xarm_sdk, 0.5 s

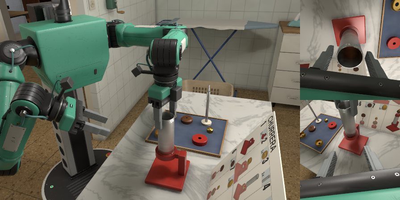R 613 -178 233, 41 75 -53, 88 -48 0, 59. L 703 -15 222, 0 0 -100, -21 98 0, 69. Base. Camera 1165 -476 633, -67 58 -47, 67 74 -3
right.set_servo_cartesian([612.9, -178.3, 232.7, 179.6, -58.3, 61.9])
right.set_gripper_position(458)
left.set_servo_cartesian([702.6, -15.3, 222.1, 179.7, -0.2, -168.0])
left.set_gripper_position(532)
base.move(0.0, 0.0, 0.0)

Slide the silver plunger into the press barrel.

right.set_servo_cartesian([612.9, -178.2, 232.7, 179.5, -58.2, 62.0])
left.set_servo_cartesian([696.9, -0.9, 250.8, 180.3, 0.8, -164.2])
base.move(0.0, -0.1, 0.0)
